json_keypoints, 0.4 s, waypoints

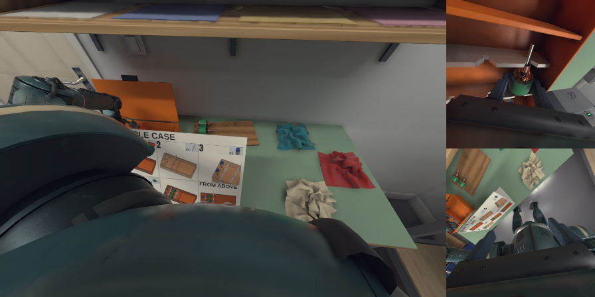R 287 24 602, 0 0 -100, 0 -100 0, 110. L 176 743 40, -43 7 -90, -82 -46 35, 47. Base. Head 35 50. Camera 92 44 573, 53 37 -77, 58 -82 0
{"right": {"points": [286.9, 24.1, 721.7, 286.9, 89.2, 601.7, 287.0, -40.8, 601.7]}, "left": {"points": [227.3, 734.0, 147.8, 148.5, 727.6, 51.5, 203.4, 758.3, 27.9]}, "base": [0.0, 0.0, 0.000], "head": [0.613, 0.873]}

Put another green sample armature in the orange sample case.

{"right": {"points": [286.9, 24.2, 721.7, 286.9, 89.3, 601.8, 286.9, -40.7, 601.7]}, "left": {"points": [230.5, 733.1, 154.6, 151.7, 726.6, 58.3, 206.7, 757.3, 34.7]}, "base": [-0.1, 0.0, 0.000], "head": [0.610, 0.873]}
